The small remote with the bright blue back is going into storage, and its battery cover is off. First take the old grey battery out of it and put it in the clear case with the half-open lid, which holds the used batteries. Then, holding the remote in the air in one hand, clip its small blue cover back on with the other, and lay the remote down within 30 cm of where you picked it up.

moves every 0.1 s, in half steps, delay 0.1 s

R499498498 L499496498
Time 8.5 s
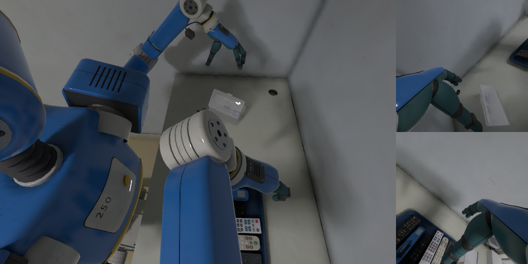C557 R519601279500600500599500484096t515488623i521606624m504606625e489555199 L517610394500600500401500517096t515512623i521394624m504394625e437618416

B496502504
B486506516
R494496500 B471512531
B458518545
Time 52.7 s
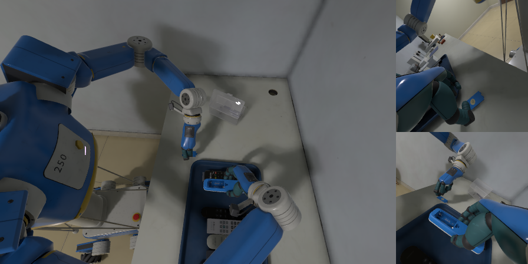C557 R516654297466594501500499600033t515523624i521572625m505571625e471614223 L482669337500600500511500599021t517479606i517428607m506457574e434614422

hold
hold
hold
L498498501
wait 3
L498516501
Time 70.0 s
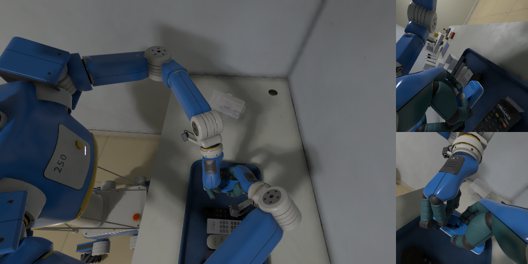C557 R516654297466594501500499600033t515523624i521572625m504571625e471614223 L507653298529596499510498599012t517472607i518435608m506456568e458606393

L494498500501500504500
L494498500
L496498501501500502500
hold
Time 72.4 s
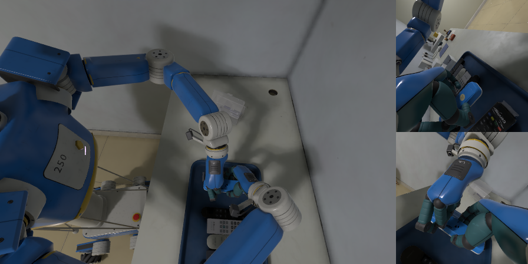C557 R516654297466594501500499600033t516523624i521572626m504571625e471614223 L506654298517599501510497599026t516482607i517425607m506456572e459607390

Lm500500502
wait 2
L498490501
L496484501
L496476501
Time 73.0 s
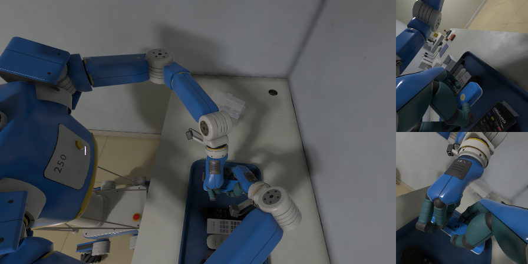C557 R516654297466594501500499600033t516523624i521572626m504571625e471614223 L506653298517599501510497599026t516481607i517425607m506456574e459607390

L496476501498500500500
L498478501495502495500
L497484503491504487500
L497486505486504480500
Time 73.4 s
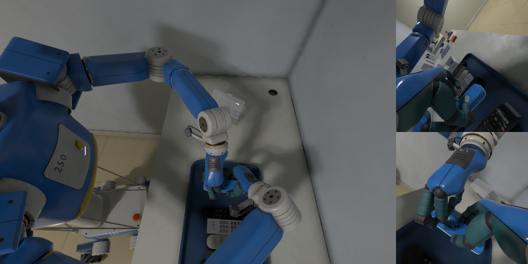C557 R516654297466594501500499600033t516523624i521572626m504571625e471614223 L506650298519598499511499599026t516481607i517425607m506456574e459605391

L497484505482504475500
L497482505480506472500e478516540
L497484505480506472500e476518539
L497484505480506472500
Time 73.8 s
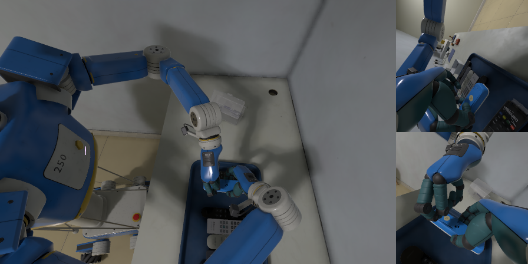C557 R516654297466594501500499600033t516523624i521572626m504571625e471614223 L506647298534593487515508599026t516481607i517425607m506456574e455608398

L497486505480506472500
L497486505480506474500
L497486505480506474500
L499488506483506477500
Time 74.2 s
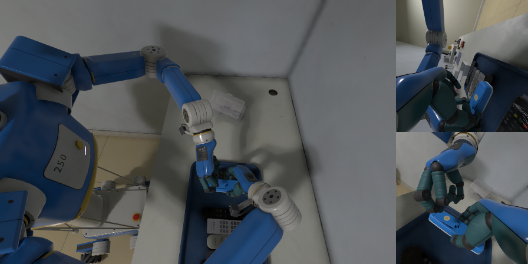C557 R516654297466594501500499600033t516523624i521572626m504571625e471614223 L506644298549583474521518596026t516481607i517425607m506456574e450612404

L497490503488504483500
L498494501492502490500
hold
hold
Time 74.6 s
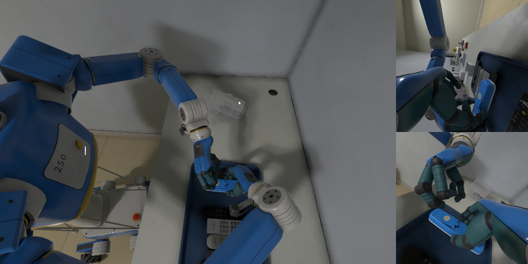C557 R516654297466594501500499600033t516523624i521572626m504571625e471614223 L507643299556576467525523594026t516481607i517425607m506456574e447617408

hold
hold
hold
L499496498
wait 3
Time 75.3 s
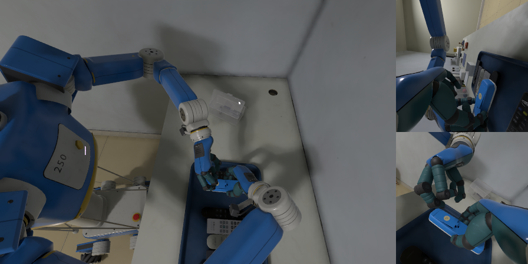C557 R516654297466594501500499600033t516523624i521572626m504571625e471614223 L507643299556576467525523594026t516481607i517425607m506456574e447617407

L498498501i500499500
Lt512493503i499492504m500500505
Lt537475501i501467507m498489532
Lt549455491i504450502m497446551
Lt540440475i509445487m498402530
Lt511438465i508465485m500401496
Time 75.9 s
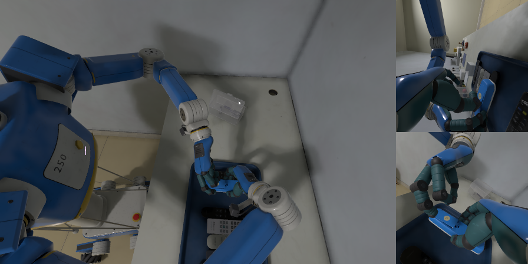C557 R516654297466594501500499600033t516523624i521572626m504571625e471614223 L507643299556576467525523594026t550462610i517395616m504446607e447617407

Rt500524493i499485496 Lt492454472i507483488
Lm501487491
Lt492494499i498509509m500504503
Lt495513510i491538525m499543520
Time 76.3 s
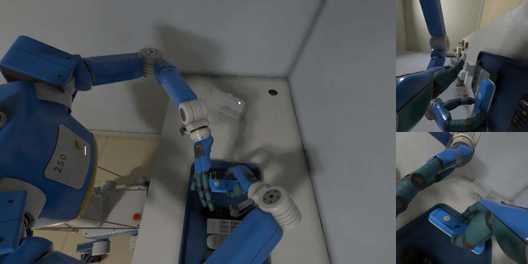C557 R516654297466594501500499600033t515523624i521572625m504571625e471614223 L507643299556576467525523594029t562399574i526360600m504350606e447617407

Lt489529514i490570527m500587502
Lt478541509i495579515m502594467
Lt467546496i499555502m503562449
Lt475533495i501526497m502521461
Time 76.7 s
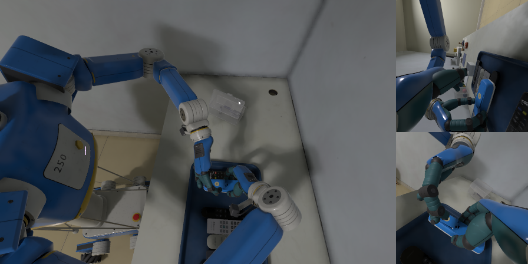C557 R516654297466594501500499600033t514523624i521572625m504571625e471614223 L507643299556576467525523594000t548422588i516422629m504436614e447617407

Lt484519494i500506499
Li500503499m500501496
Rt503524493i500486497 L500500500t497503498i501505499
L516510500500498500500
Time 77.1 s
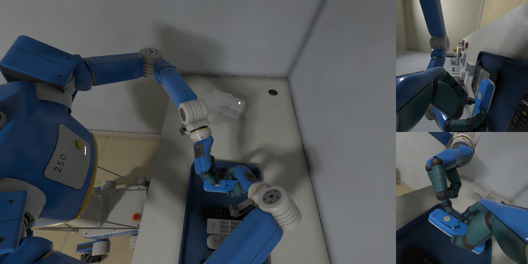C557 R516654297466594501500499600033t514523624i521572625m504571625e471614223 L507643299556576467525523594000t523454581i517448626m506456575e447617407

L532522502500496500500
L532526502
L520524501
L508516500
